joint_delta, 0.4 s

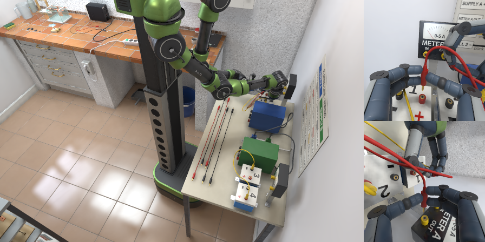R joints -47 33 54 9 -78 -56, 460 332 176, -13 78 -61, -15 59 79, 4, tips 0 -11 127, 12 11 130, -12 10 130. L joints 54 -19 82 95 -80 -28, 433 375 162, 97 26 0, 26 -97 -1, 5, tips 0 11 126, 12 -11 130, -12 -11 130. Torso joints 836. Base. Camera 531 -876 1180, -34 56 -76, 87 48 -4

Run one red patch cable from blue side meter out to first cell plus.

R502517466496521495496t500508496i500490494m500491495 L493504476516512483495t500486491i500512493m500512493 B500500500
